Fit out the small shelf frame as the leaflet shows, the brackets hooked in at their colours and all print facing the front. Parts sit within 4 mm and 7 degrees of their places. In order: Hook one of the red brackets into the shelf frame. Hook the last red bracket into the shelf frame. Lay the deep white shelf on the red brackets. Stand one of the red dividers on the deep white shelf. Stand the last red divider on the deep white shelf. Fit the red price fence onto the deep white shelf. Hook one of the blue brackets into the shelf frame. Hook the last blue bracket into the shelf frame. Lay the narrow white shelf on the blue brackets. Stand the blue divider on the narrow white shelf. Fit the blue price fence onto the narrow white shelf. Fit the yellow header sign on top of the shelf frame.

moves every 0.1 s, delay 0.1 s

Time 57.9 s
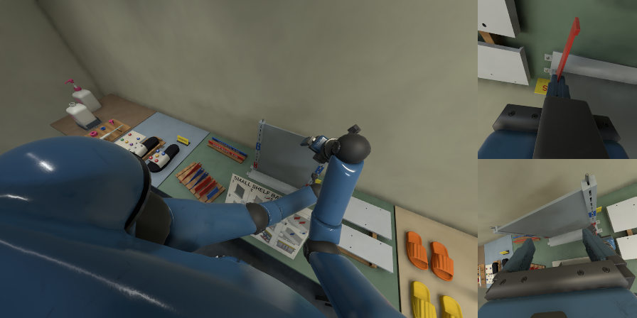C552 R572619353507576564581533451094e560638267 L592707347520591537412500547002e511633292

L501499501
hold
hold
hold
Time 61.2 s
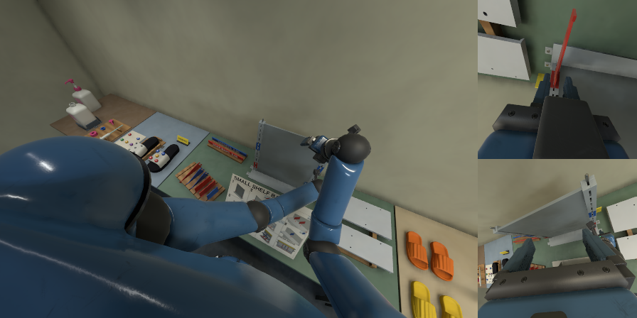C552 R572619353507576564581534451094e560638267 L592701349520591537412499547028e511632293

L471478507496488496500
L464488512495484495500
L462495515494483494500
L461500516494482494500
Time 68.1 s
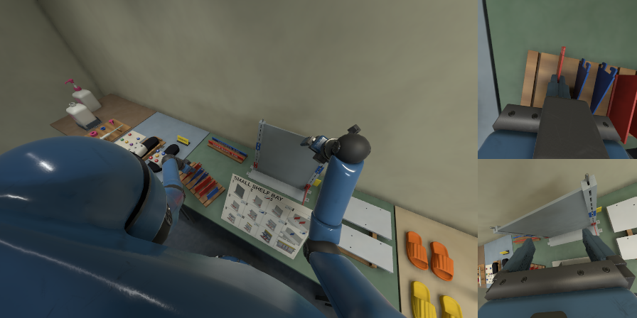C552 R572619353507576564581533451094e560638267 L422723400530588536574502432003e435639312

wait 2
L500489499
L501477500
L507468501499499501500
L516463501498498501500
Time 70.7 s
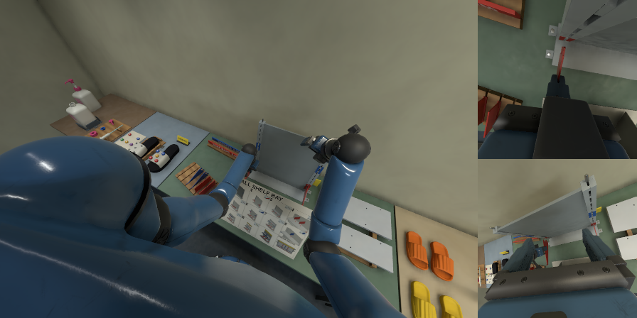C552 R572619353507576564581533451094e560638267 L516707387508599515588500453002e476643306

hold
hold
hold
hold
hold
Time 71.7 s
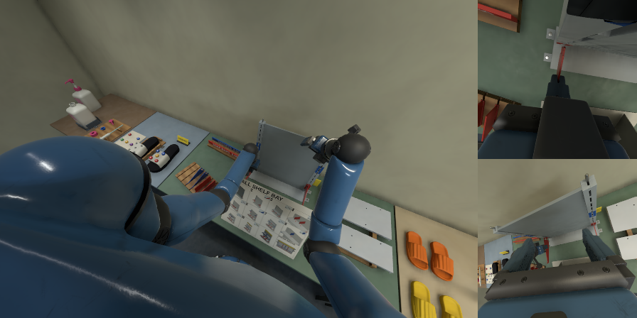C552 R572619353507576564581533451094e561638267 L518708390508599514588500452002e479641310

hold
hold
hold
hold
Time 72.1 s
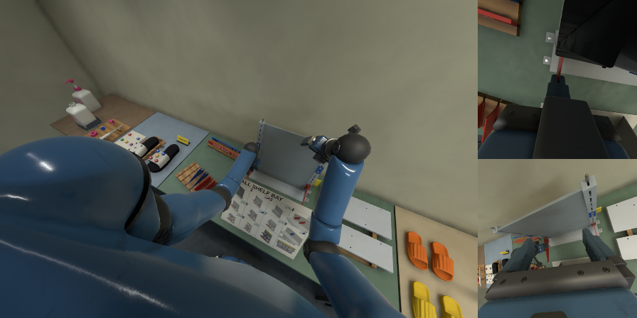C552 R572619353507576564581533451094e560638267 L519708390508599515588500453002e479640310

L501500502
L502500505
L503499506
L503499504
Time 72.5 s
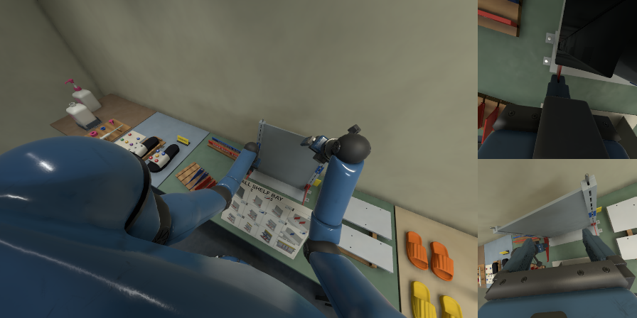C552 R572619353507576564581533451094e560638267 L519709391508599514588500452002e479639312

L501502502
L500505500
L500506500
L500505499
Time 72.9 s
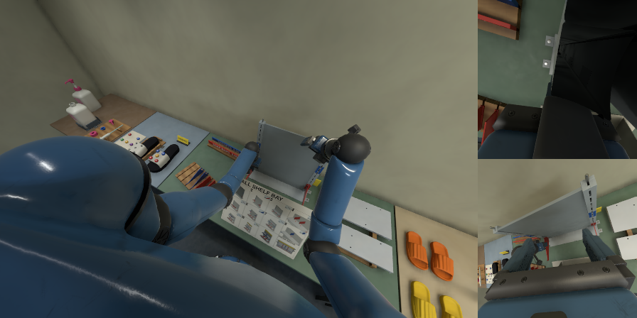C552 R572619353507576564581533451094e561638267 L520710392508599514588500452002e480638313

hold
hold
hold
L500502500499500500518
hold
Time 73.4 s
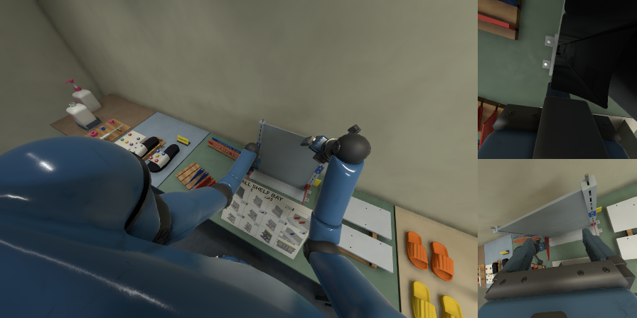C552 R572619353507576564581533451094e561638268 L520711393508598515588500453002e480638313

hold
L500501500
hold
hold
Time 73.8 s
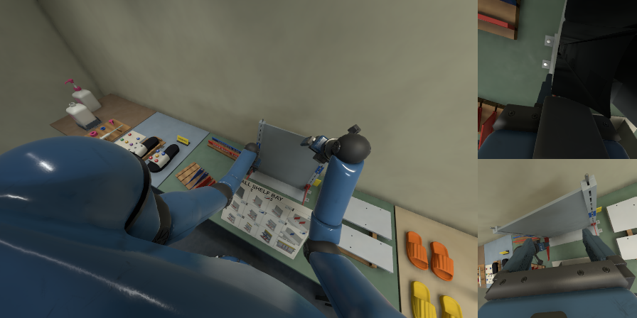C552 R572619353507576564581533451094e560638267 L520711392508599514588499453020e480638313

hold
hold
hold
hold
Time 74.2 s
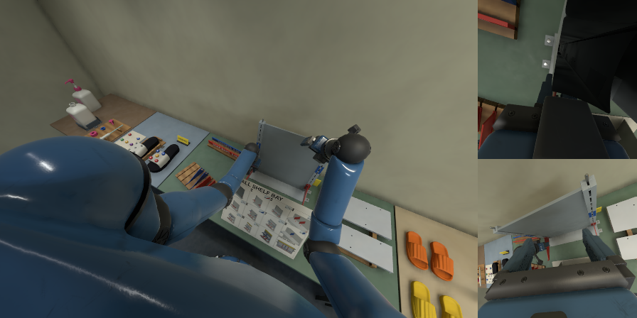C552 R572619353507576564581533451094e561638268 L520711392508599514588499453020e480638314

R508509496501503502464 L500490500
R517519492501507504500 L499481499
R526528487501511506500 L499476498501500501500
R532534484501513507500 L499475497
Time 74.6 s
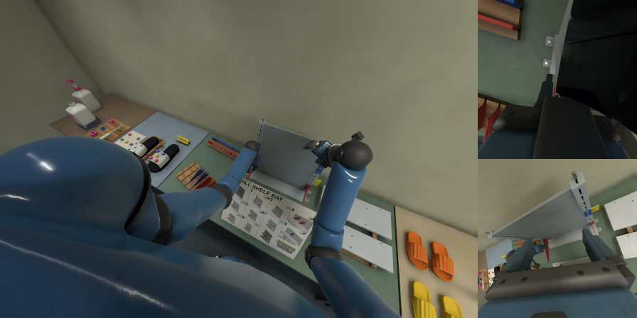C552 R577625351509576564575537446090e562640263 L519706392508599515588500453020e480639312

R534537483501514508500 L500479498
R534538483502515508500 L500487499
R534539484502515508500 L499494500
R534539484501514508500
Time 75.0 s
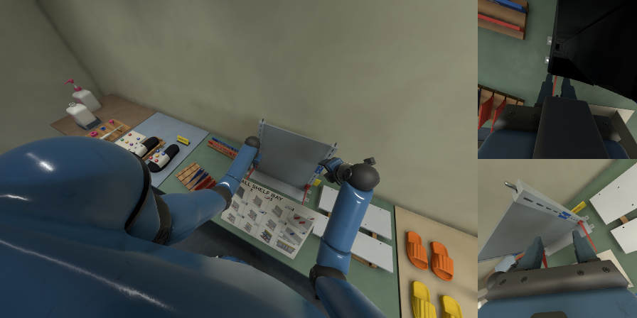C552 R592641344513576564557547432058e564647250 L519698392508599515588501453020e479640311

R534538483501514507500
R534538482501515507500
R533538482502515508500
R533538482502515508500
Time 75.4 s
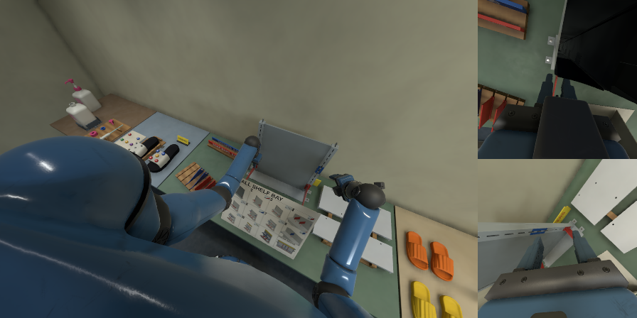C552 R607658336518577562535554423058e564651239 L519698392508599515588500453020e479640311

R534538482501515507500
R534538482501515507500
R533538482501514508500
R533538482502514508500
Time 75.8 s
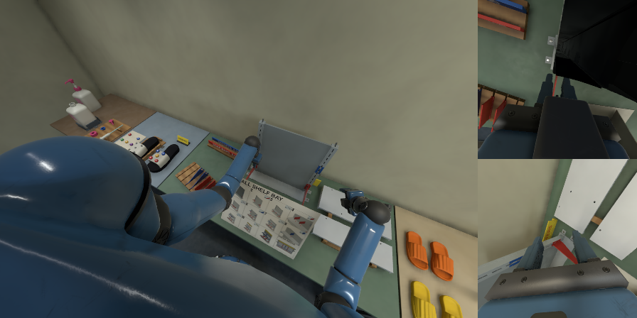C552 R624678328522578558507558419058e565653232 L519698392508599515588500453020e479640311

R533538482502515508500
R533538481501515507500
R533538481501515507500
R532537482501515507500
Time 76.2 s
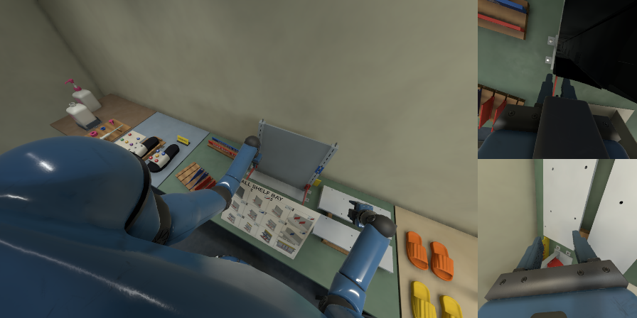C552 R637693320525579555485560421058e567653231 L519698392508599515588500453020e479640311

R528533484501513507500
R523528486501511506500
R517519490501508504500
R510511493500505502500
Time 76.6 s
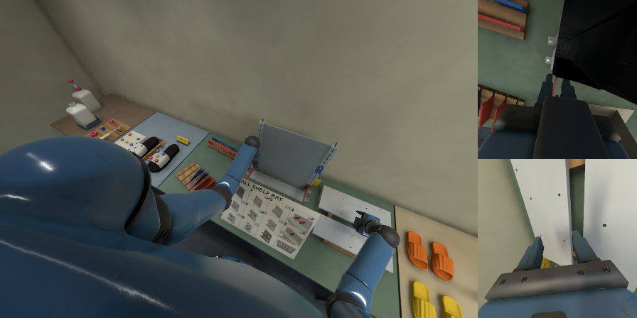C552 R649707314527581552464559428058e572651232 L519698392508599515588501453020e479640311

R504505496
R501501499500501500500
L500500500
hold
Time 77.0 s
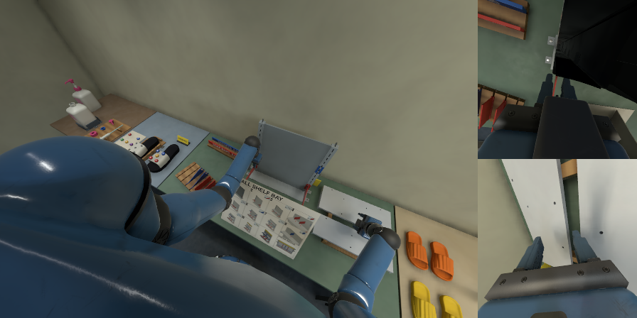C552 R651709313527581551461558429058e573651232 L519698392508599515588501453020e479640311

hold
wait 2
R503509505
R505519510
R506522512
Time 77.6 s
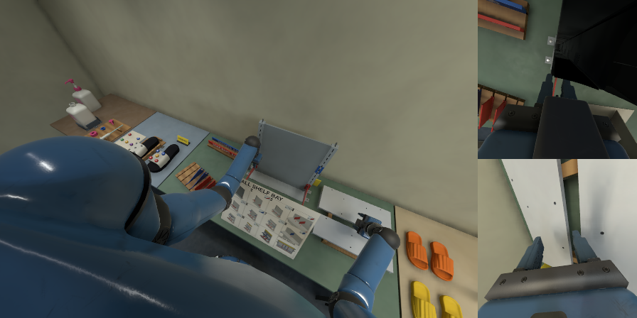C552 R652712315528581551461558428058e576650235 L519698392508599515588501453020e479640311

R507522512
R506519511
R505516510
R504512507
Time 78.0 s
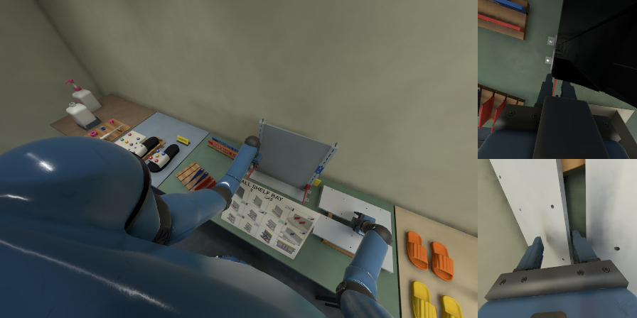C552 R654720319527581551461558428058e580647239 L519698392508599515588501453020e479640311

R503508505500500499500
R502502505502500498500
R502497505506500497500
R501493503510500495500
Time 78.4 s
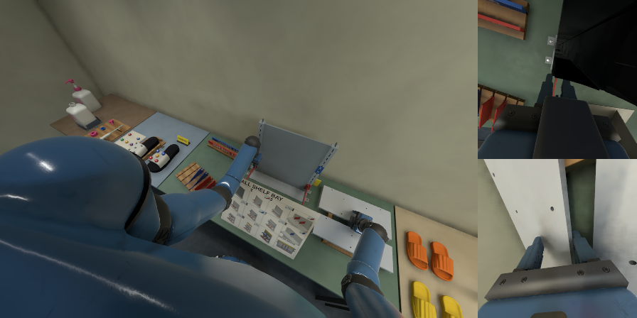C552 R656724322529580552462560429058e584645243 L519698392508599515588501453020e479640311

R502489502513500493500
R502486502514500492500
R500485501514500492500
R500487499512500493500
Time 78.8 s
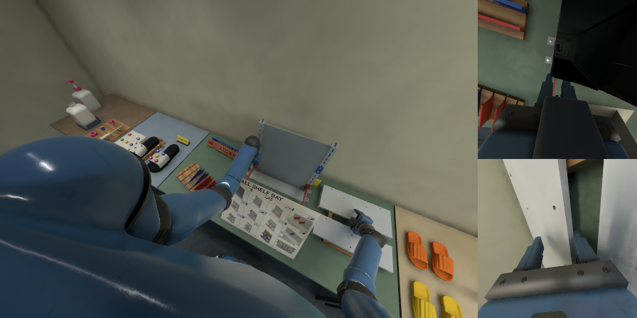C552 R656720323535567565469574441058e579648238 L519698392508599515588501453020e479640311

R500490499509500495500
R500493500506500497500
R500496500504500498500
hold
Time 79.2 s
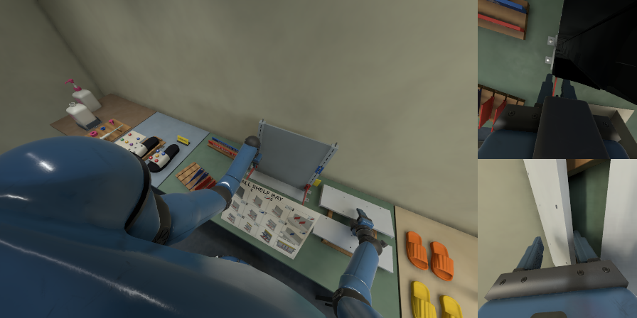C552 R656716323540554574475584452058e576650234 L519698392508599515588501453020e479640311

hold
hold
R499499500500500500460
R499499500500500500460
R500500499500500500460
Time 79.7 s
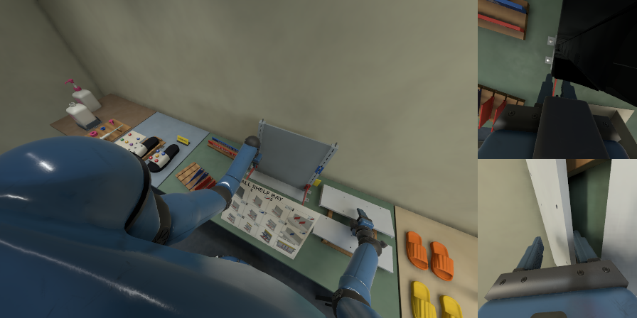C552 R656715323541552575475585454058e576650234 L519698392508599515588501453020e479640311

R500499500500500500460
R500499500500500500460
hold
hold
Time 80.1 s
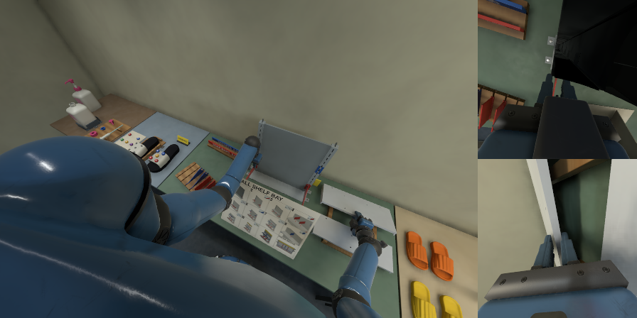C552 R656715323541552575475585454016e576650234 L519698392508599515588501453020e479640311

hold
hold
hold
R499493499 L501491499498499496522
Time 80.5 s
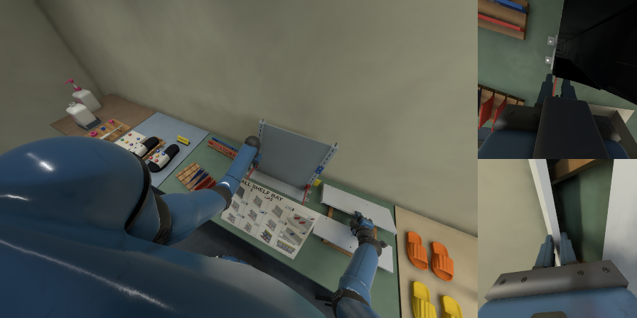C552 R656715323541551576476586455015e576650234 L519698392508599515588501453020e479640311

R499483499 L502481498496499492500
R499475498498500501500 L503471498494499488500
R498469497 L503464497492499485500
R497464497498499501500 L504460496491499484500
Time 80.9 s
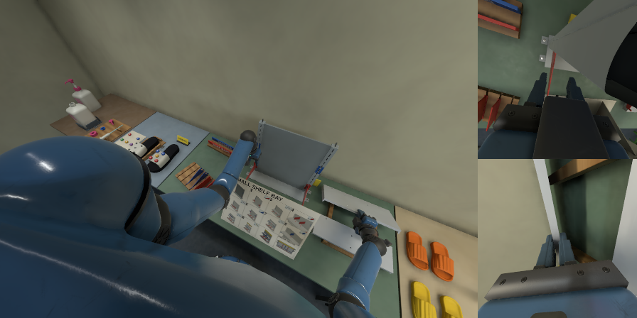C552 R656706323541552575475586454012e573651231 L520689391521597509588485454042e477640312

R496459496500497501500 L504459496491499484500
R493450495503492501500 L504459496491499483500
R488446493504488501500 L503460497492499483500
R485443493506486501500 L503459497492499484500
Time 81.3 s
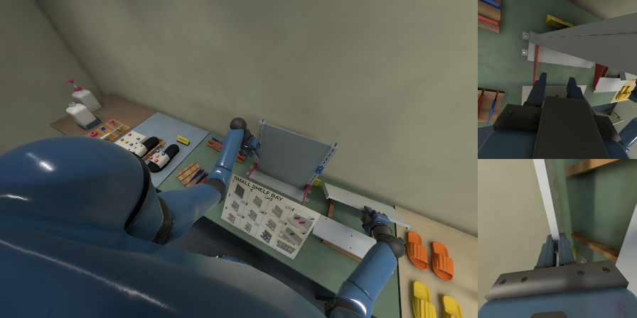C552 R653689321532553578477585452011e570652228 L522671390545589497581458460042e473638317

R482443493507484501500 L503459496491499484500
R480443495508484501500 L502458496491499483500
R478444498508484501500 L502458496491499483500
R476444502509484502500 L502458495491500483500
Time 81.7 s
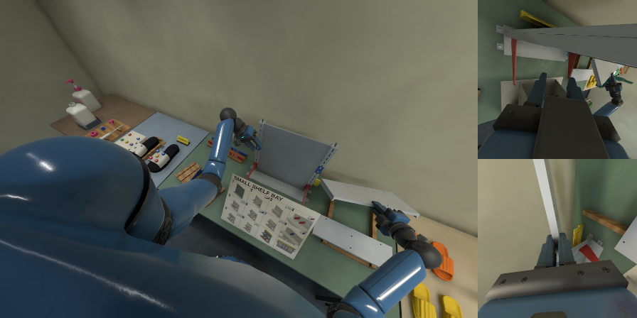C552 R645665318511547588485588455011e570653226 L524653388565575487568434468042e469635321

R474444506509484502500 L501457496491500484500
R473445507509484502500 L499455496491500484500
R473445508509484502500 L499455495491500483500
R472446510509484502500 L497453494491500483500
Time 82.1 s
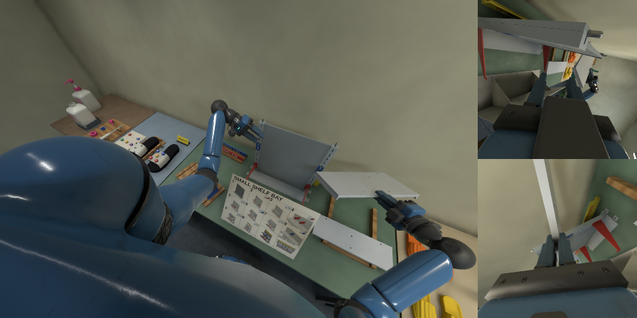C552 R633643320487537592492592462011e575651228 L524634386581554479550416478042e466633325

R471446511509484502500 L496452493490501484500
R469448512509484502500 L494451493490501484500
R467451515509483503500 L493450493490502484500
R465456519508483503500 L491450494490502484500
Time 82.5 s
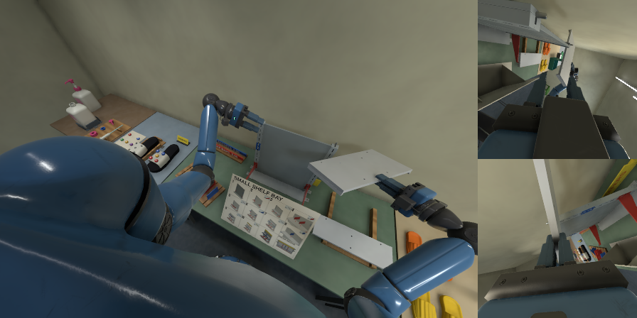C552 R620621325463526589497596471011e583647234 L522613384591529472528404491042e462630328

R463461522507484503500 L491451494490502485500
R461466525506484503500 L492456494491502486500
R459470527505483502500 L493463494492502488500
R458474528505483502500 L495474496494501492500
